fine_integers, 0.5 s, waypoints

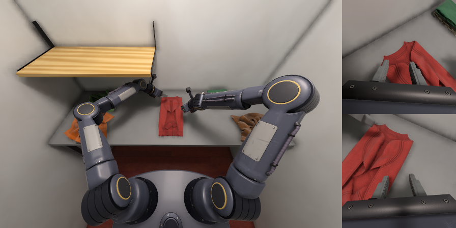R 568 -102 879, 56 21 -80, 49 -87 12, 46. L 699 57 874, 38 -60 -70, -73 -66 18, 46. Base. Head 0 52. Camera 49 0 1469, 61 0 -79, 0 -100 0
56802,-10156,87873,-28278,-8003,-9658,4640,69872,5664,87351,23609,-9381,8592,4619,0,0,0,-4,9082

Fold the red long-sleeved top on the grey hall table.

71196,-8096,85741,-22858,-12595,-9325,4639,73059,6942,84967,22132,-13365,9165,4619,4,-12,1,23,9064
